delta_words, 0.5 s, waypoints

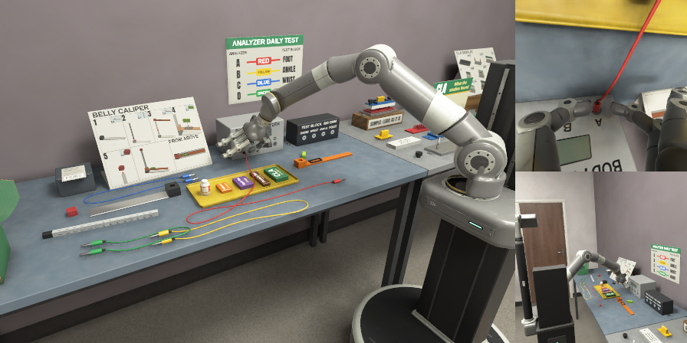R -57 550 1341, -43 85 32, -82 -21 -53, 27, tips 0 -26 158, 30 119 162, 0 24 160, -30 120 161. Base. Camera 604, 0 43 90, 100 1 0

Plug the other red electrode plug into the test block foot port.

R right 96 up 97 near 74 tipnear 14 cw 24 tipleft 7 close 1t500500500i500503497m500500500r500505496 B500500500
